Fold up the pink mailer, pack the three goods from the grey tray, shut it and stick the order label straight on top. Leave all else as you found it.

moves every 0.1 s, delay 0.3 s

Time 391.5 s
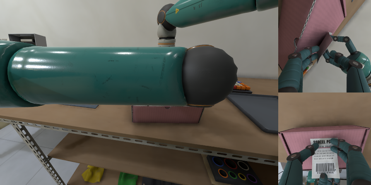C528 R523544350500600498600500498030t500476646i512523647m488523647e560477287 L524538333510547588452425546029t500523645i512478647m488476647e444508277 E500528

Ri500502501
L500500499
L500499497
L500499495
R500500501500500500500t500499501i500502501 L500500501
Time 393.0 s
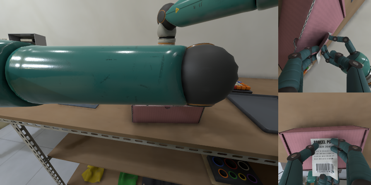C528 R523544350500600498600500498030t500476646i512524647m488523647e560477286 L524538333510547588452425546028t500523645i512478647m488478646e444508277 E500528

hold
hold
hold
hold
R500504499
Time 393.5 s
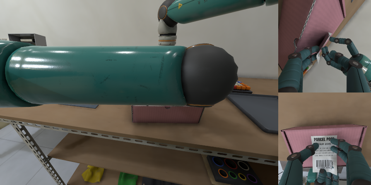C528 R524542349500600499600500498030t500476646i512523647m488523647e563475286 L524538333510547588452425546028t500523645i512478647m488477646e444508277 E500528

R500507499
R500508500
R500507500
R500508500
R500509500i500499499
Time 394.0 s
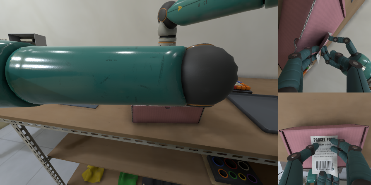C528 R524543348500600498600500498030t500476646i512523647m488523647e563476286 L524538333510547588452425546028t500523645i512478647m488477646e444508277 E500528

R500511500t500499500
R501512500t500499500
hold
hold
Ri500500501m500499500
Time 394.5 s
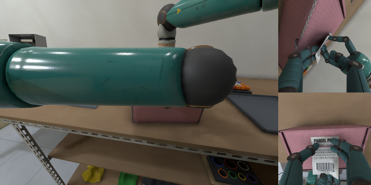C528 R523544349499600499600501498029t500477645i512524646m488523647e563477287 L524538333510547588452425546028t500523645i512478647m488477647e444508277 E500528

Rt500503499i500498500m500497499
Rt500506499i500495500m500494499
Rt500509498i500493499m500492498
Rt500510497i500492499m500493498 L500498501
Rt500506498m500496499 L500493502497500500500
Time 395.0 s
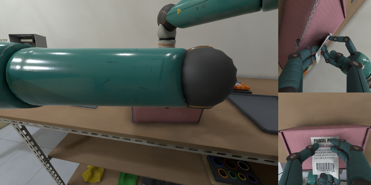C528 R523544349499600499600501498029t500477645i512524646m488523646e563477287 L524538333510547588452425546028t500523645i512478647m488477647e444508277 E500528

R500510499t500500501i500495500m500501500 L501493502493500500500
Rt500496502i500497502m500504501 L501496501491500500500
Rt500494503i500499502m500505502 L501500501491500500500i500500499m500501500
Rt500493503m500505502 L501500500490500500500
Rt500493503i500500502 L500501500490500500500
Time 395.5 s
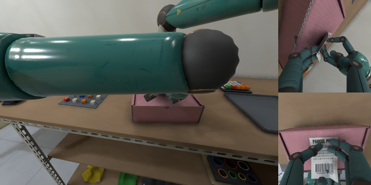C528 R524545349500600500600500498015t500486642i512521644m488515644e563477287 L524537333510551585452427549028t500523645i512478647m488477647e444506278 E500528

Rt500492503 L500501500490501500500
Ri500501502m500505502 L501501500490501500500i500501499
L501500500490500500500
Rm500505501 L500501500489500500500
Rt500493502 L500501500489500500500
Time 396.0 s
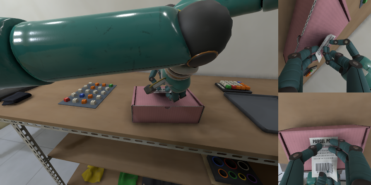C528 R524545349500600500600500498017t500485643i512521645m488517645e563477287 L524537333510566574453438562028t500523645i512478647m488478646e445504279 E500528

L500501500491500500500
Rt500493502 L500500498494500500500i500500499
L500500496
L500500494
L500499493
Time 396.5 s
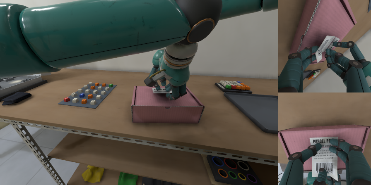C528 R524545349500600500600500498020t500483643i512522645m488519645e563477287 L524538333510578562452449571028t500523645i512478647m488478646e446502279 E500528

L500498492
R500501500500500500500 L500501502500500500500
R501501500t500495502 Li500499500
hold
hold
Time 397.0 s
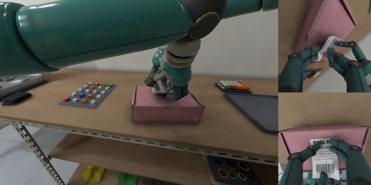C528 R523545349500600500600500498021t500482643i512520645m488520645e563477287 L524538331510578561452450572027t500523645i512479646m488478646e446502279 E500528

hold
hold
R500496500500500500500
R500498501
R500502501501500500500t500498501i500501501m500501501 L500501500
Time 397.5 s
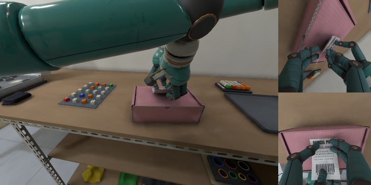C528 R523544349500600500600500498026t500478645i512522646m488522646e564477286 L524538332510578562452449572028t500523645i512478646m488478646e446502279 E500528

R500508499i500501500
R501508500t500499500
R501510500
hold
hold
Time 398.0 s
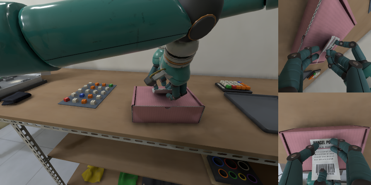C528 R523544349500600501600500498029t500476645i512523647m488523647e564477286 L524538332510578562452449572028t500523645i512478646m488478646e446502279 E500528

hold
Rt500499501
Ri500501501
hold
hold
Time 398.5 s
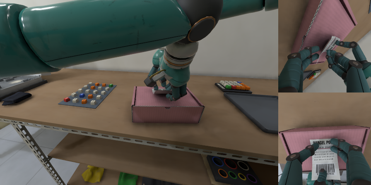C528 R523544349500600501600500498029t500476645i512523646m488523647e564477287 L524538332510578562452449572028t500523645i512478646m488478646e446502279 E500528

Rt500499502 L500498501
L500494499501500500500
L500492497
Rm500499500 L500495496
L499498496
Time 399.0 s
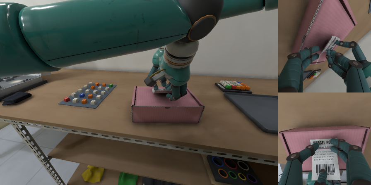C528 R523544349500600501600501498029t500477645i512523646m488523647e564477287 L524538332510578562452449572028t500523645i512478646m488478646e447502280 E500528

Rt500497501 L500499495
L500499495
Ri500500501m500499499 L500500496
L500500496
L500499496
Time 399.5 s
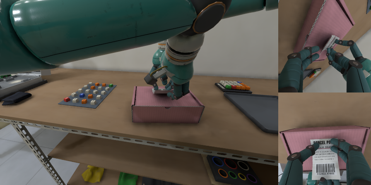C528 R523544349499600501600501498029t500477646i512523647m488524647e564477287 L524535329510578562452449571028t500523645i512478646m488478646e446501280 E500528

Rt500497501 L500499496
Rm500500501 L500499495
L500499496
Rt500497501
hold
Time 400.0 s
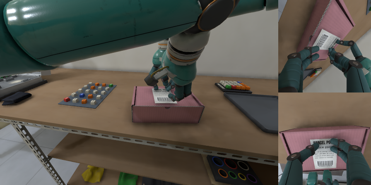C528 R523544349499600502600501498029t500476645i512523647m488523646e564477287 L524535326510578562452449571028t500523645i512478646m488478646e446502280 E500528

hold
L494498499501506504500t500509500i500491500m500492500
Rm500501500 L488496496502512508500t500516500i500484500m500484500
Rt500497502i500502501 L486496494501515510500
L486496494501515510500t500509500
L486495494501514510500i500496500
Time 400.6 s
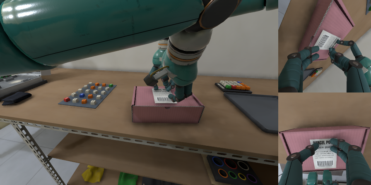C528 R523544349499600502600501498029t500476645i512522647m488522647e564477287 L523534325510577563456447572031t500524645i512477646m488477647e444501280 E500528

L486495495501514510500
Rt500496501 L486496495502515510500
L486496495502515510500
Ri500502500 L486496496501514510500
Rt500496501 L484496497501514509500t500504500i500495500m500496500
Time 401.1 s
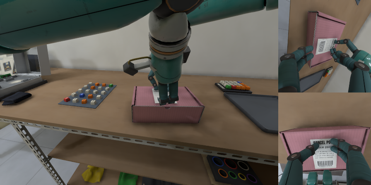C528 R523544349499600502600501498029t500477646i512523647m488523647e564477287 L515531321512578562487440579059t500539645i512463646m488463646e435496282 E500528

L475496499503515505500t500510500i500489500m500490500
L465495500504516501500
Rt500496502 L459495502505516498500i500494500m500493500
L457494503505516497500
Rt500495502i500502501m500499500 L457495504505517497500
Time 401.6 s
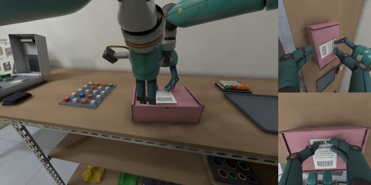C528 R523544349499600501600501498029t500476645i512523646m488523647e564477287 L505529318516578561519437575067t500543645i512458646m488459647e422489282 E500528

Rm500499500 L457496504505517497500
L457496504506516497500
L460496504505515497500
L475497504503510498500
hold
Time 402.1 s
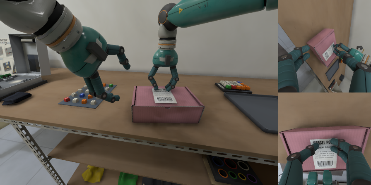C528 R523544349499600501600501498029t500476645i512523646m488523647e564477287 L483525319538571559537429560079t500549645i512453646m488452647e389483266 E500528

L500501501
L501501501
R501510498
R501509493t500494502
R500508487i500502501
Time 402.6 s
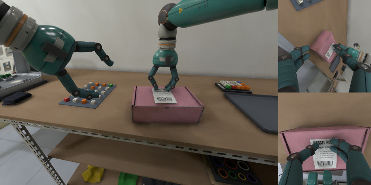C528 R523544349499600502600501498029t500476645i512523646m488523647e564477287 L472524319549567556543426551079t500549645i512453646m488452647e377476255 E500528

R500508483
R500508482
R500507482t500496501
R500507482m500501500
R500507482t500498500i500499499
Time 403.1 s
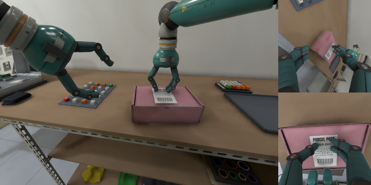C528 R523544346499600502600501498031t500475646i512524647m488523647e569476286 L472524319549567556543426551079t500549645i512453646m488452647e377476255 E500528

R501507482t500499500
R501507482t500500501
R501506483t500501501
R500507483
R500507484t500501500
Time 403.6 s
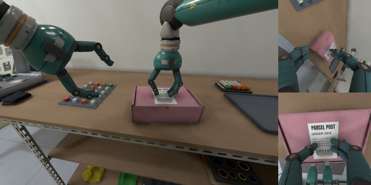C528 R523544337499600502600501498033t500473646i512523647m488523646e577476285 L472524319549567556543426551079t500549645i512453646m488452647e377476255 E500528

R501507489
hold
R501506497
hold
R501506497
